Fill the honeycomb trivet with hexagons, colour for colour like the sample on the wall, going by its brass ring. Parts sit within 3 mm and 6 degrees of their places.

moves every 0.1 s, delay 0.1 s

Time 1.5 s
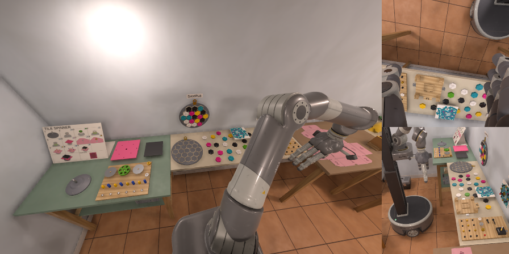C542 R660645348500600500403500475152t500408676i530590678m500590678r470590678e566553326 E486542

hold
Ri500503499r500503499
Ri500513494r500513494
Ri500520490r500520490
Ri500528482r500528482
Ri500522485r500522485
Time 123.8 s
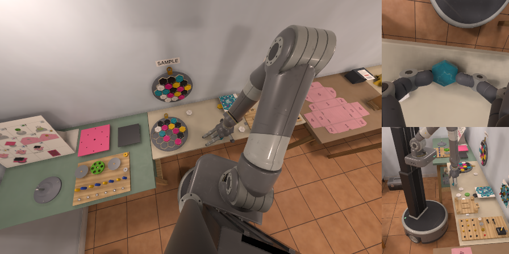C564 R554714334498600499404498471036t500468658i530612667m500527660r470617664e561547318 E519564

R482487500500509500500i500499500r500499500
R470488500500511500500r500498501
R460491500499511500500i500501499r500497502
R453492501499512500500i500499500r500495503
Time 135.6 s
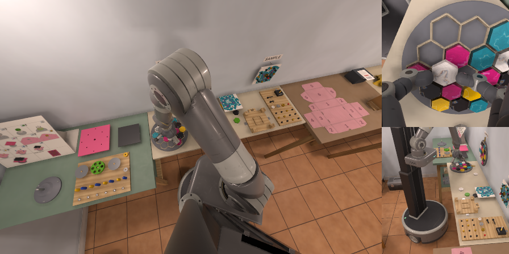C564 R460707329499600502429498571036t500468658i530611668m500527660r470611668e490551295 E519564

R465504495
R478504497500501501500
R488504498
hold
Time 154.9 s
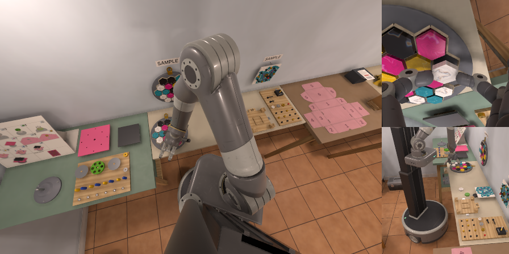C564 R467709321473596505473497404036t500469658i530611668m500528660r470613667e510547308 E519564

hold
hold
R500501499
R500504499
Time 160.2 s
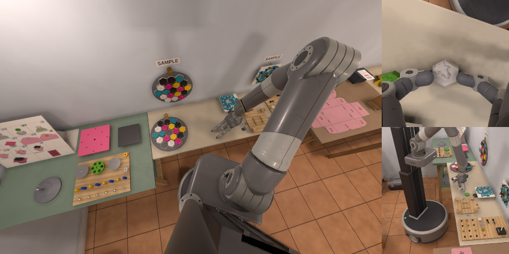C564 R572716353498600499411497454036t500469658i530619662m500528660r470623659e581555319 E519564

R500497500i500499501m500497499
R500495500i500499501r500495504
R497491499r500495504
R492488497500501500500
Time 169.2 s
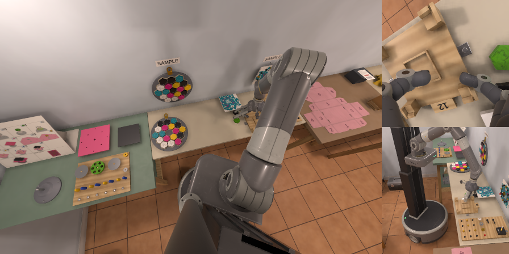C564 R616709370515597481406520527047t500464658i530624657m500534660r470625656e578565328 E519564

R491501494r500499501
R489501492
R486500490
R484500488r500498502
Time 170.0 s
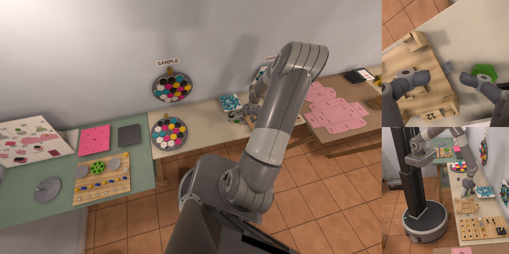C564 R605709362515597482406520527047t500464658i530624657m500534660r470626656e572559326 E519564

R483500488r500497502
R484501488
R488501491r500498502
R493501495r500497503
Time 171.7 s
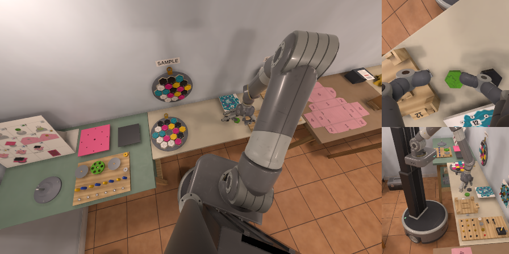C564 R588703362510599487407514535047t500464658i530624657m500534660r470625657e566551321 E519564

R467509523506506504500
R471514521506506504500
R478518516506505504500
R486519510506505504500
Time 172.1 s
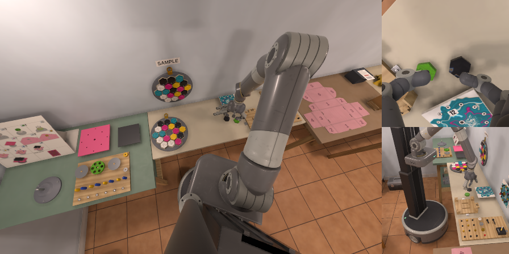C564 R574708371503600495410505544047t500464658i530624657m500534660r470625657e564555325 E519564

R493515504505504503500
R498510501503503502500
R500505500
R501501500501500501500
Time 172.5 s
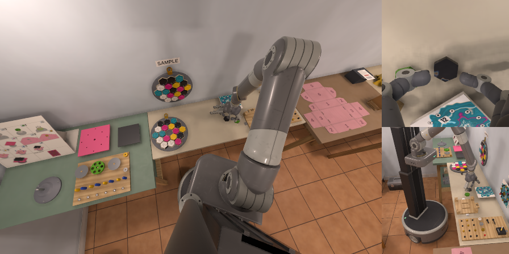C564 R572714373499600500413500549047t500464658i530624657m500534660r470625657e567558327 E519564

hold
hold
R498504499500499501500t500503500m500495499
R497508499501498501500t500504500
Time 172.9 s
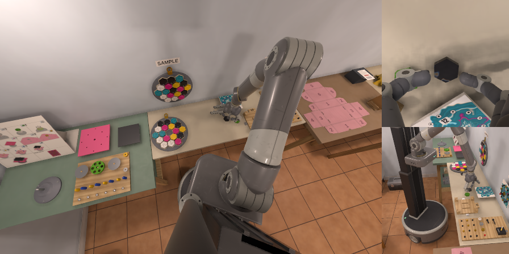C564 R572714373499600501413498549047t500464658i530624657m500534660r470625657e568558327 E519564

R498506499m500495500
Rt500506500m500495500
Rt500505500m500495500
Rt500505500m500495500
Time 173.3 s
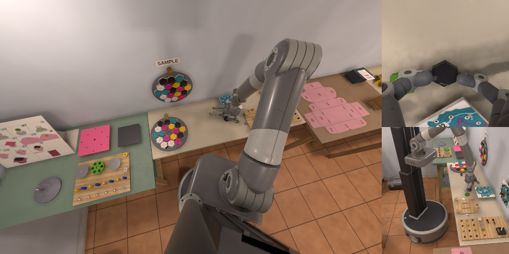C564 R571716373498600502412497548036t500468658i530624657m500528660r470625657e568559327 E519564

Rt500500499m500498499r500499501
Rt500501499i500496503m500497498r500494505
R500500500i500494505r500493506
R501499500i500493506m500497499r500493506
R501497500i500492506r500493505
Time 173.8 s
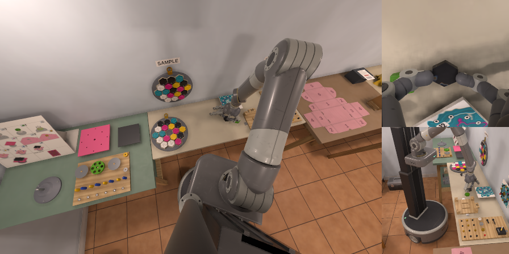C564 R571716373498600502412497548036t500468658i530620661m500528660r470619661e568559327 E519564

R500495500
R496491499500498500500
R491487497500496500500i500496502r500497502
R481487494500493501500
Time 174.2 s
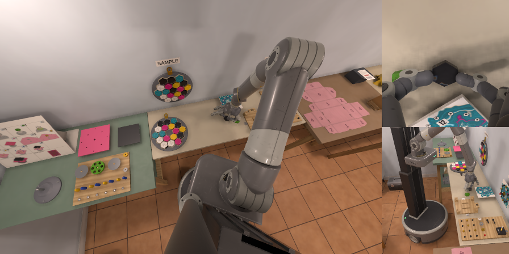C564 R570713373498600502411497546036t500468658i530613666m500527660r470613666e567556325 E519564

R470488492500492501500
R458490489499491500500
R451491486499491500500e468488496
R448494485500492500500
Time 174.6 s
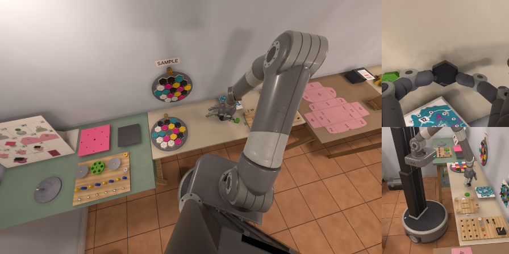C564 R555708369497600501406497534036t500468658i530610667m500527660r470611667e558551322 E519564

R449495486500491500500
R449496485500491501500
R448496485500492501500
R448497485500491501500
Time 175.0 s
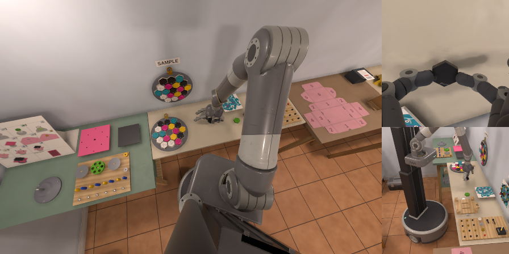C564 R532706362496600501402496522036t500468658i530610667m500527660r470611667e544547320 E519564

R448498485500491501500
R449499486500491501500
R449499486500491500500
R448499485500492500500
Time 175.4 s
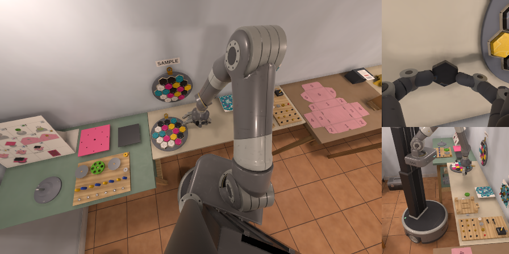C564 R509705355496600500400496508036t500468658i530610667m500527660r470611667e530547317 E519564

R448500485500492501500
R448501485500491501500
R449502486500491501500
R449502485500491501500
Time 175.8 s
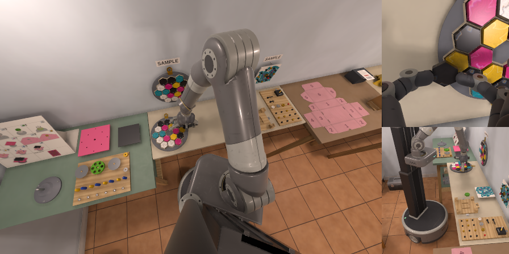C564 R486706349495600500400495495036t500468658i530610667m500527660r470611667e517549314 E519564

R450503486500491501500
R457504488500491501500
R467505490500492500500e478509495
R478505494500494500500
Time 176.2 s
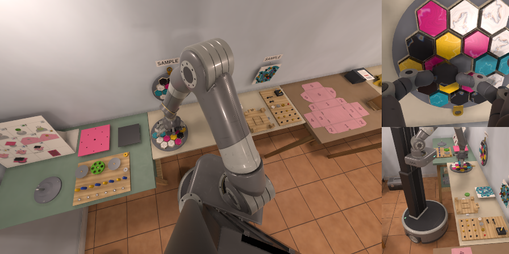C564 R466707343495600499402495481036t500468658i530610667m500527660r470611667e506553312 E519564

R488504497500495501500
R496502499
hold
hold
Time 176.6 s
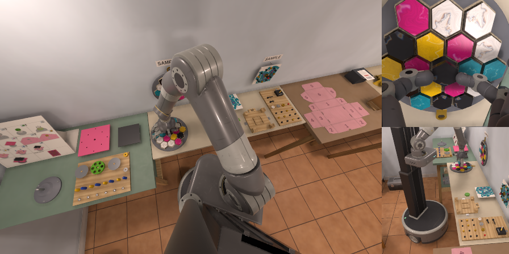C564 R461709342495600499403494476036t500468658i530610667m500527660r470611667e504554312 E519564

R500504500
R501508501500501500500
R501508500
R500505500
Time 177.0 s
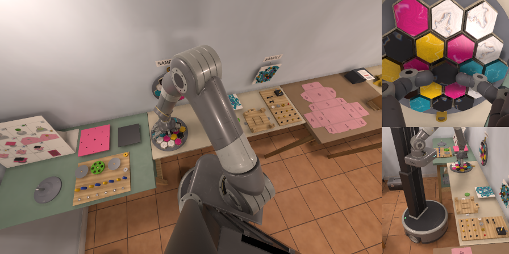C564 R461711342495600499403494476036t500468658i530610667m500527660r470611667e503556313 E519564

hold
hold
Rt500501499m500498499r500499501
R501499500m500499500r500499500
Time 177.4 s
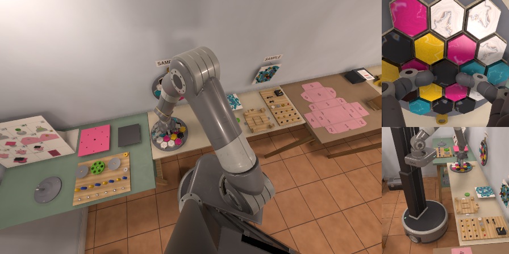C564 R461712342495600499403494476036t500469658i530610667m500528660r470611667e503557314 E519564

R501496500t500499500m500501500r500500499
R500493499t500498500m500502500r500501500
R500487499500500499500t500496500m500504500
R500482499t500493504i500506496m500511506r500506496
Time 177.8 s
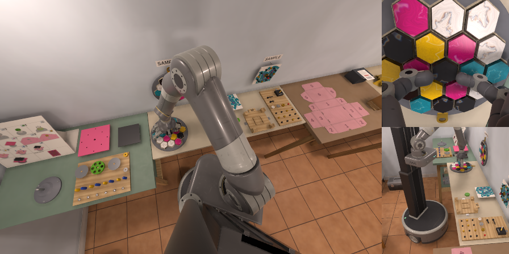C564 R461710342495600499403495476038t500468658i530610667m500529660r470612667e504554312 E519564

R501474496t500490510i500509494m500512510r500508494
R502467493500500499500t500491510i500511492m500510510r500509492
R503462489i500508494m500505506r500508493
R503460486500500499500t500497504i500506495
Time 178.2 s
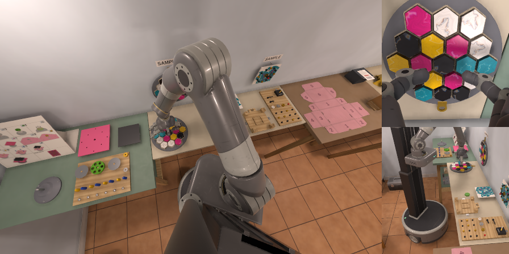C564 R462697339496600499403496476060t500458666i530619661m500541670r470620661e509545305 E519564

R504460483500500499500t500497503r500505496
R504461480t500500501
R504468481500500499500t500502498
R504476484i500501499r500504496
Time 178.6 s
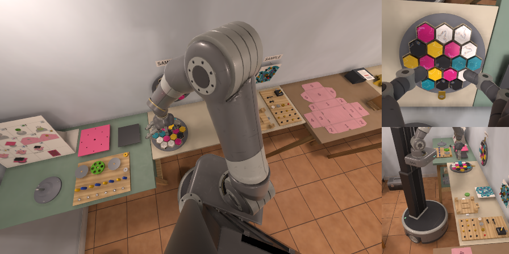C564 R463680332496600500403496476064t500455671i530624657m500542671r470622660e516533293 E519564

R503485489t500500499
R502492493499500499500t500499500r500503497
Rr500504496
R500499499r500503497
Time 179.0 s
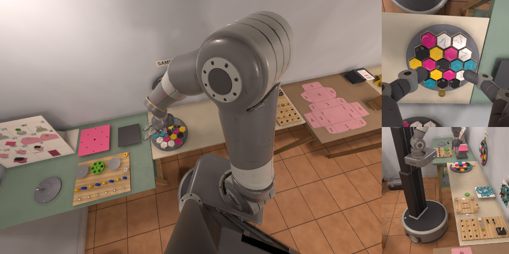C564 R465674327497600500403497476063t500456669i530624657m500542671r470621660e519531289 E519564

Rr500503497
hold
Rr500503497
hold
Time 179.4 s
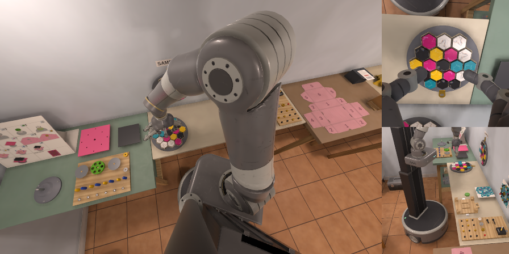C564 R464674327498600499403498476063t500456669i530625657m500542671r470621661e519531289 E519564

hold
Rr500503497
hold
Rr500503497
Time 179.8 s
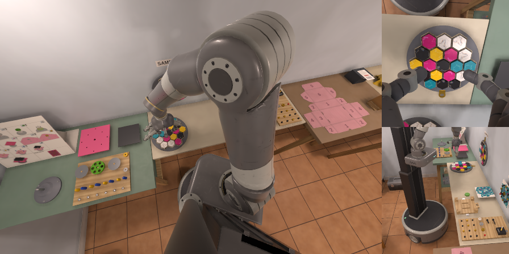C564 R465674327498600499403498476063t500456669i530625657m500542671r470619662e519531289 E519564

Rr500503497
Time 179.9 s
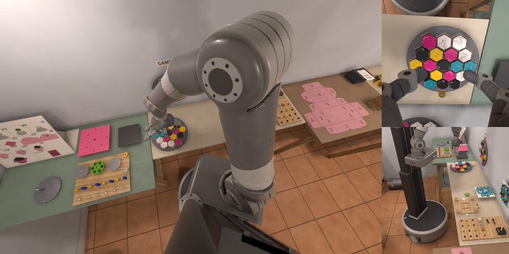C564 R465674327498600499403498476063t500456669i530625657m500542671r470619662e519531289 E519564

Rr500503497
Rr500503497
hold
hold
hold
Rr500506495
hold
hold
Rr500505496
Rr500505496
Rr500505496
Rr500505496
hold
hold
hold
Rr500502498
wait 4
Rr500503497
done
